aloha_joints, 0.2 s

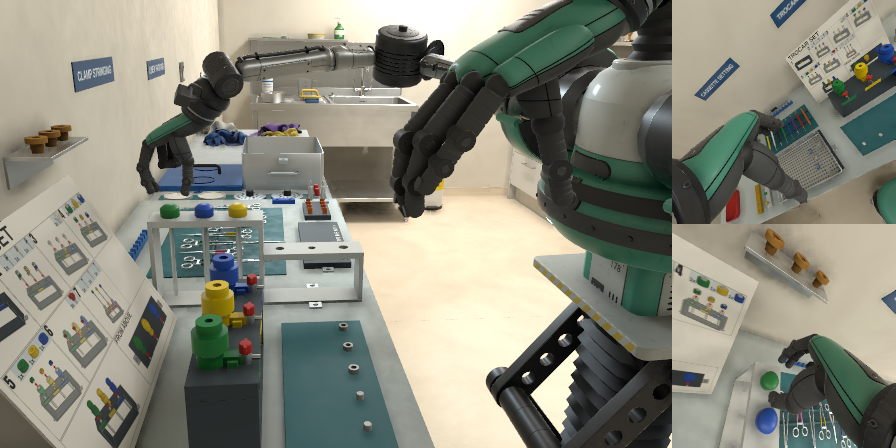R joints 111 43 -116 69 79 -57 52, 662 -328 223, 0 0 -100, 94 -34 0, 46, tips 15 16 125, 24 77 125, 6 77 125, -10 40 66, -21 39 60. L joints 89 90 -44 138 95 -94 48, 324 276 377, 0 0 -100, -100 0 0, 96, tips 15 12 123, 21 -106 124, 4 -106 125, -13 -107 122, -28 -104 102. Torso joints 344. Base. Camera 476 653 483, -11 -94 -32, -99 11 2
[1.559, 1.574, -0.772, 2.405, 1.652, -1.640, 0.836, 1.00, 0.015, 0.012, 0.123, 0.021, -0.106, 0.124, 0.004, -0.106, 0.125, -0.013, -0.107, 0.122, -0.028, -0.104, 0.102, 1.932, 0.755, -2.023, 1.208, 1.374, -0.992, 0.912, 0.48, 0.015, 0.016, 0.125, 0.024, 0.077, 0.125, 0.006, 0.077, 0.125, -0.010, 0.040, 0.066, -0.021, 0.039, 0.060, 0.344, 0.000, 0.000, 0.000]

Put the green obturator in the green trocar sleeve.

[1.559, 1.574, -0.773, 2.405, 1.650, -1.640, 0.836, 1.00, 0.015, 0.012, 0.123, 0.021, -0.106, 0.124, 0.004, -0.106, 0.125, -0.013, -0.107, 0.122, -0.028, -0.104, 0.102, 1.906, 0.755, -2.027, 1.210, 1.355, -0.969, 0.930, 0.48, 0.015, 0.016, 0.125, 0.024, 0.077, 0.125, 0.006, 0.077, 0.125, -0.010, 0.040, 0.066, -0.021, 0.039, 0.059, 0.345, 0.000, 0.000, 0.000]
